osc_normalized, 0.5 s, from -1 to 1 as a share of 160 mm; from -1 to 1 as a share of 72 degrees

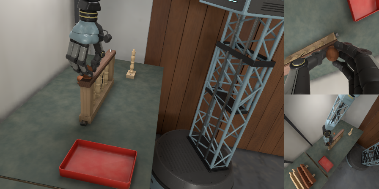R 736 186 238, 0 0 -100, 79 61 0, 31, tips 0 -26 175, 30 14 175, 0 28 178, -30 14 175. Camera 772 955 571, -28 -83 -49, -96 25 13

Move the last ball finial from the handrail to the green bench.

[0.012, -0.015, 0.006, -0.005, -0.005, 0.777, 0.80, 0.000, 0.000, 0.000, 0.000, 0.000, 0.000, 0.000, 0.000, 0.000, 0.000, 0.000, 0.000]
